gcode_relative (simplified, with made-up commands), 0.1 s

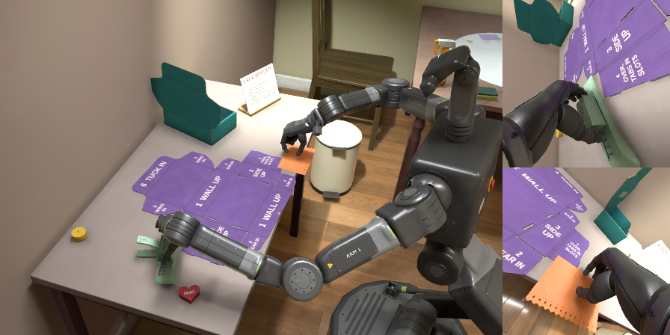R 556 -72 829, 4 1 -100, 97 26 4, 16, tips 16 23 125, 15 65 125, 6 44 74, -10 40 66, -22 39 60. L 625 512 837, 36 22 -91, -53 85 0, 85, tips 15 3 125, 21 -97 126, 4 -97 125, -12 -98 122, -27 -95 107. Base. Camera -39 1136 1861, 41 -65 -64, -84 -55 2

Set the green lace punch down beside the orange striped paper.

T1 G91 G1 X-5.3 Y-2.0 Z0.9 A0.4 B-3.3 C0.0 S13.5
T1 M100 (thumb) -0.9 1.7 -0.8
T2 G91 G1 X0.0 Y0.0 Z0.0 A0.0 B0.0 C0.0 S85.2
